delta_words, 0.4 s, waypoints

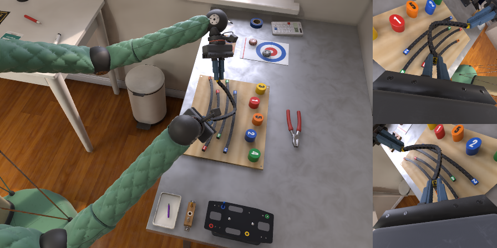R 81 840 606, 39 67 63, 67 27 -69, 11. L 133 841 819, 7 68 -73, -91 -26 -33, 11. Camera 935, 1 82 58, 100 -1 0

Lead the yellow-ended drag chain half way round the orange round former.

R right 129 up 7 away 14 tipnear 2 cw 8 tipleft 2 close 11 L right 106 up 6 near 73 tipaway 3 ccw 8 close 11
